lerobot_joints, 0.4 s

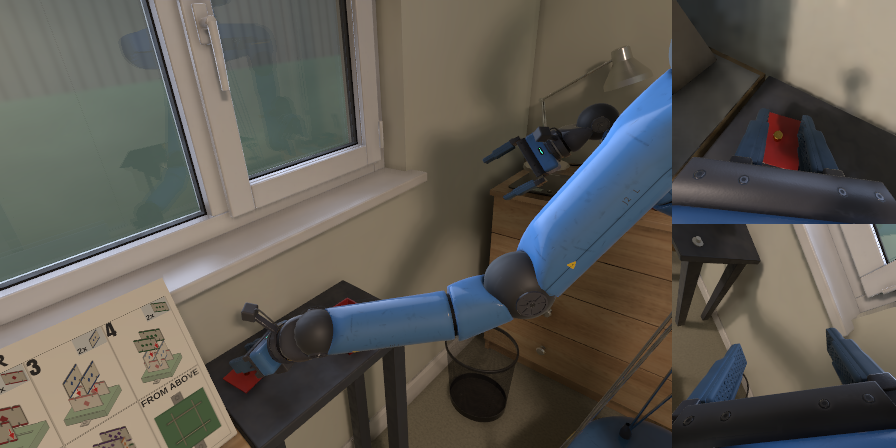R joints -31 0 135 3 -80 116, 478 35 262, 68 46 -57, 69 -11 72, 94. L joints 53 27 56 37 -34 135, 550 713 51, 73 41 -55, 49 -87 0, 36. Torso joints 651. Base. Camera -62 825 593, 78 -46 -42, -55 -83 -11
{"right_j1.pos": -30.7, "right_j2.pos": 0.0, "right_j3.pos": 135.0, "right_j4.pos": 3.1, "right_j5.pos": -80.0, "right_j6.pos": 116.0, "right_grip.pos": 100, "left_j1.pos": 53.0, "left_j2.pos": 27.1, "left_j3.pos": 56.0, "left_j4.pos": 36.9, "left_j5.pos": -34.4, "left_j6.pos": 134.8, "left_grip.pos": 38, "t1.pos": 650.6, "forward.pos": 0.0, "left.pos": 0.0, "turn_left.pos": 0.0}

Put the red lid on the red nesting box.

{"right_j1.pos": -30.7, "right_j2.pos": 0.0, "right_j3.pos": 135.0, "right_j4.pos": 3.1, "right_j5.pos": -80.0, "right_j6.pos": 116.0, "right_grip.pos": 100, "left_j1.pos": 53.0, "left_j2.pos": 29.8, "left_j3.pos": 47.3, "left_j4.pos": 42.9, "left_j5.pos": -29.8, "left_j6.pos": 127.6, "left_grip.pos": 38, "t1.pos": 650.6, "forward.pos": -0.1, "left.pos": 0.2, "turn_left.pos": 0.0}
